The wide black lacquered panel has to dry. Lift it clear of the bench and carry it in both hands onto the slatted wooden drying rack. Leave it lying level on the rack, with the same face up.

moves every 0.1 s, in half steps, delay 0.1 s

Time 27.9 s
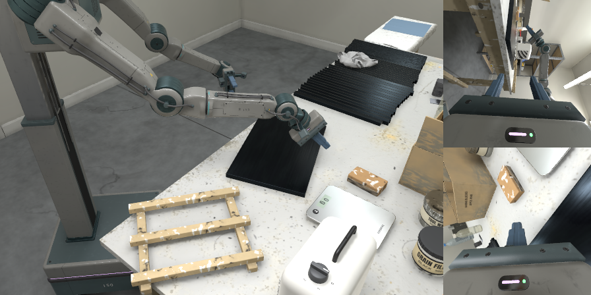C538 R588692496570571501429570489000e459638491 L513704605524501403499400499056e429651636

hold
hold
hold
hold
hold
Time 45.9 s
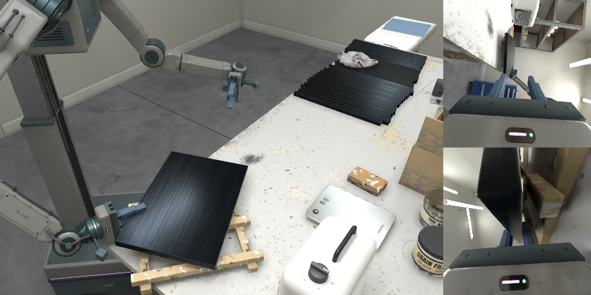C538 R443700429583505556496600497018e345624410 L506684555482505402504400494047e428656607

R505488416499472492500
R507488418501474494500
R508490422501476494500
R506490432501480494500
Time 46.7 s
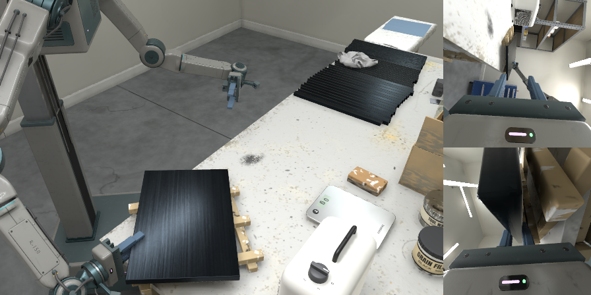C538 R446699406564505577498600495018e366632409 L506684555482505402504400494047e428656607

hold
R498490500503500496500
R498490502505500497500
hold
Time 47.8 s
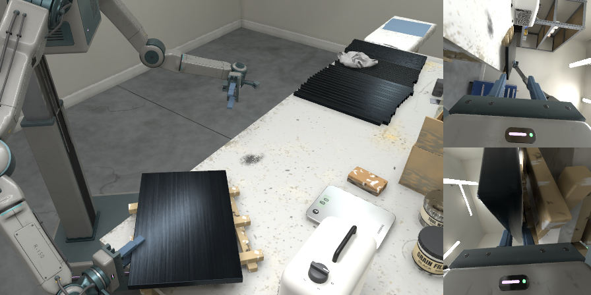C538 R446699404562505578497600496018e367633409 L506684555482505402504400494047e428656607

R497486506
hold
R497488506505500495500
hold
hold
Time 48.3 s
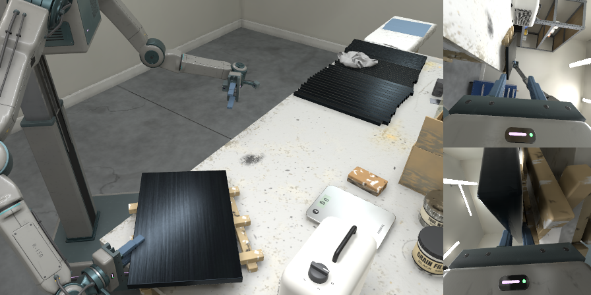C538 R446699405563505578496600496018e367632409 L506684555482505402504400494047e428656607

R495488503505498493516
R495490503502498498533
R496490501
R494492501500498498540
R494494501500500498523
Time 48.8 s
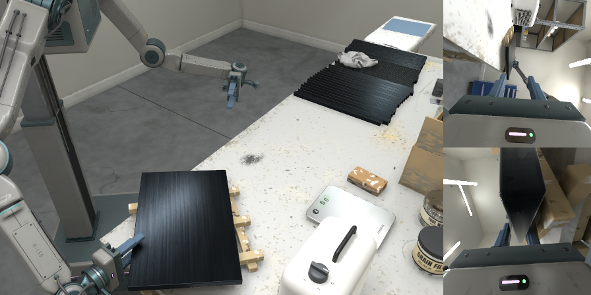C538 R446699405562505578496600497056e367632409 L506684555482505402504400494047e428656607

hold
hold
R496498499
R487498494
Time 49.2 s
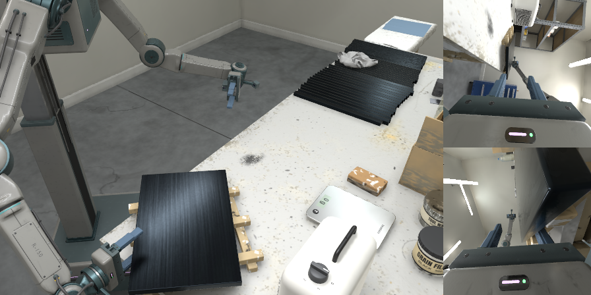C538 R445698404562504578497600497067e367632409 L506684555482505402504400494047e429656607

R474496488
R451494476
R431490463
R412480452
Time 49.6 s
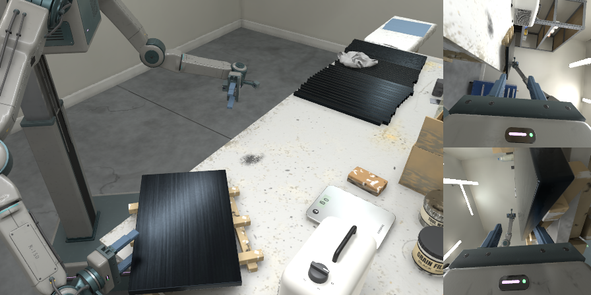C538 R441698402562504578497600497067e366631408 L506684555482505402504400494047e429656607

R403466445
R403448447
R411434450
R422434457
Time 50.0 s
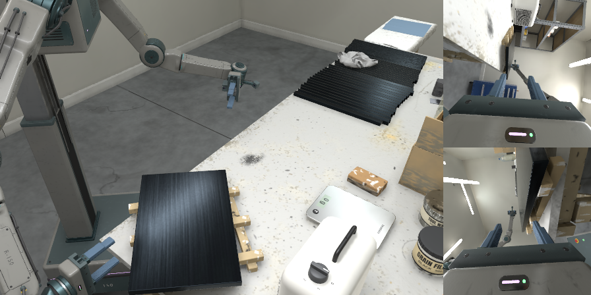C538 R426693393562505578497600497067e361624405 L506684555482505402504400494047e429656607

R433444463
R445460473
R459474479 L498498502
R474486488
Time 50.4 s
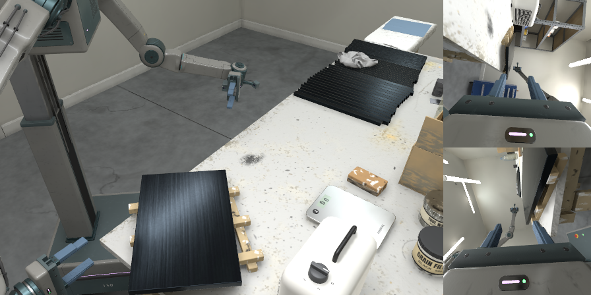C538 R416685386562505578497600497067e358616402 L506684555482505402504400494047e429656607

hold
hold
hold
hold
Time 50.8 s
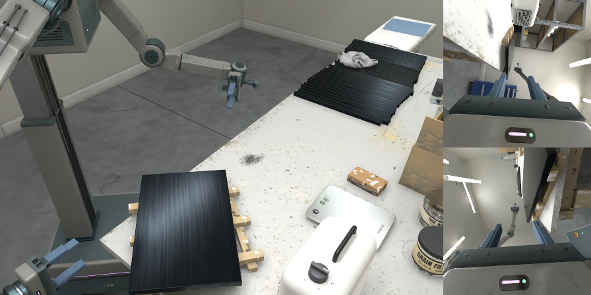C538 R414684385562504578497600497067e358617402 L506684555482505402504400494047e429656607

hold
hold
R498498502
R498500502
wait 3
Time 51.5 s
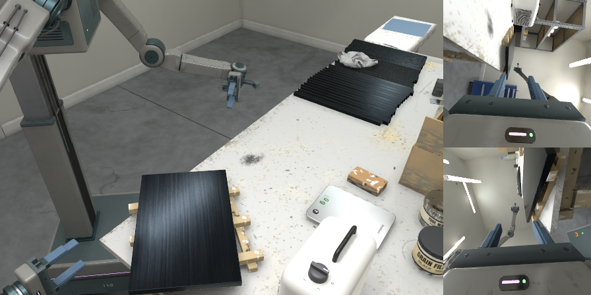C538 R414685385562504578497600497067e358617402 L506684555482505402504400494047e428656607

hold
hold
hold
hold
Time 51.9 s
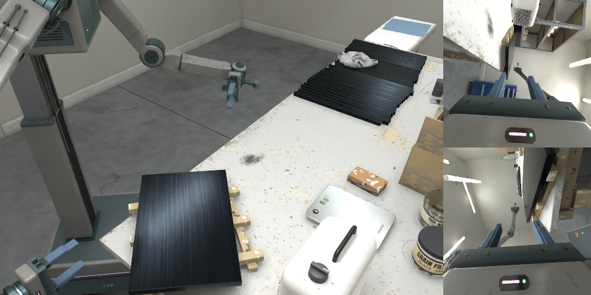C538 R414685385562504578497600497067e358617402 L506684555482505402504400494047e428656607

hold
hold
hold
hold
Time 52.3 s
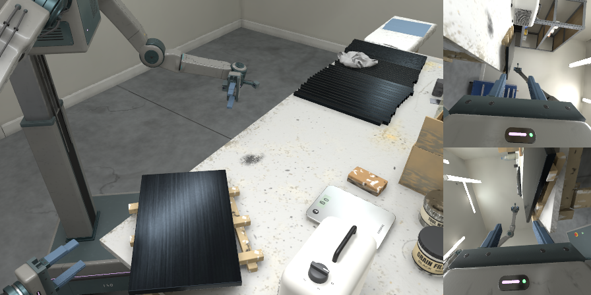C538 R414685385562504578497600497067e358617402 L506684555482505402504400494047e428656607

done
